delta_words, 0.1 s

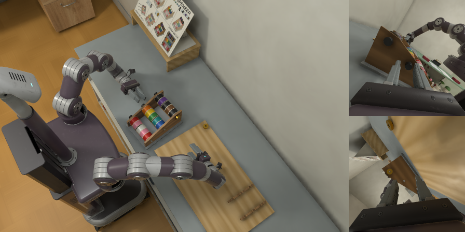R 124 1447 506, -47 39 79, -14 85 -51, 46. L -149 1451 804, 65 0 -76, -70 -41 -59, 35. Base. Camera 1548, 2 90 43, 100 -2 0

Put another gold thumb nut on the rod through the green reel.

R right 25 down 6 near 69 tipnear 6 cw 2 tipright 12 L left 10 down 3 near 7 tipnear 3 tipleft 4 B500500500
